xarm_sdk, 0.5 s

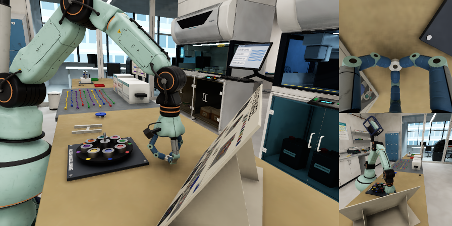R 285 -452 17, 1 0 -100, 33 94 0, 19, tips 0 -18 132, 15 8 132, -15 8 132. Base. Camera -86 -878 328, 63 73 -27, 76 -65 4
arm.set_servo_cartesian([284.5, -451.7, 16.6, 180.0, 0.4, 160.6])
arm.set_gripper_position(111)
arm.move_thumb(0.0, -18.3, 131.6)
arm.move_index(14.7, 8.2, 131.8)
arm.move_middle(-14.6, 8.0, 131.8)
base.move(0.0, 0.0, 0.0)

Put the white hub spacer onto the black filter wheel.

arm.set_servo_cartesian([275.1, -439.8, 40.9, 180.0, 0.4, 161.6])
arm.set_gripper_position(22)
arm.move_thumb(0.0, -14.6, 129.6)
arm.move_index(7.9, 4.6, 127.9)
arm.move_middle(-8.8, 5.7, 128.7)
